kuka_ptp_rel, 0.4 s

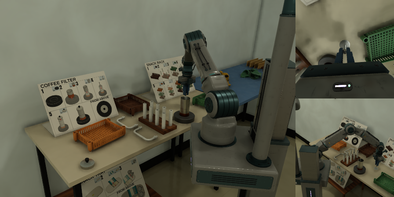R joints 66 53 -20 76 19 55 -35, 190 -608 889, 0 1 -100, -82 -58 0, 11. Torso joints 532. Base. Camera 239 986 1494, 12 -92 -38, -99 -14 1

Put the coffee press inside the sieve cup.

PTP_REL {A1 -4.51, A2 -13.08, A3 -2.00, A4 12.16, A5 -2.72, A6 0.84, A7 1.61}
GRIP(0.0)
